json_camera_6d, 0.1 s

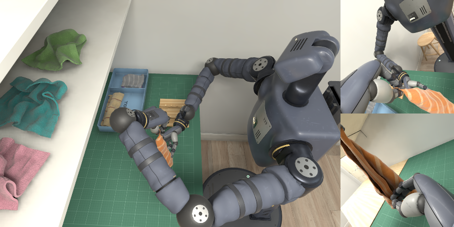R 2 176 1030, 13 90 -42, -99 10 -9, 0, tips 15 45 122, 24 54 124, 6 53 123, -10 43 56, -22 42 51. L -34 63 864, 4 49 87, -76 58 -29, 0, tips 11 -39 125, 23 -44 124, 7 -50 126, -10 -43 56, -22 -42 51. Base. Camera 1840, 0 -63 -78
{"right": {"position": [0.002, 0.176, 1.030], "rotation": [0.035, -0.425, -0.904, -0.991, 0.101, -0.086], "gripper": 0.000, "thumb": [0.015, 0.045, 0.122], "index": [0.024, 0.054, 0.124], "middle": [0.006, 0.053, 0.123], "ring": [-0.010, 0.043, 0.056], "little": [-0.022, 0.042, 0.051]}, "left": {"position": [-0.034, 0.063, 0.864], "rotation": [0.646, 0.652, -0.396, -0.762, 0.579, -0.291], "gripper": 0.000, "thumb": [0.011, -0.039, 0.125], "index": [0.023, -0.044, 0.124], "middle": [0.007, -0.050, 0.126], "ring": [-0.010, -0.043, 0.056], "little": [-0.022, -0.042, 0.051]}, "base": [0.000, 0.000, 0.000]}

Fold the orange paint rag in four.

{"right": {"position": [0.002, 0.176, 1.030], "rotation": [0.035, -0.425, -0.904, -0.991, 0.101, -0.086], "gripper": 0.000, "thumb": [0.016, 0.051, 0.120], "index": [0.022, 0.051, 0.123], "middle": [0.006, 0.051, 0.122], "ring": [-0.010, 0.043, 0.056], "little": [-0.021, 0.041, 0.051]}, "left": {"position": [-0.034, 0.063, 0.864], "rotation": [0.646, 0.652, -0.396, -0.762, 0.578, -0.290], "gripper": 0.000, "thumb": [0.017, -0.057, 0.119], "index": [0.022, -0.041, 0.122], "middle": [0.006, -0.043, 0.122], "ring": [-0.010, -0.043, 0.056], "little": [-0.021, -0.042, 0.051]}, "base": [0.000, 0.000, 0.000]}
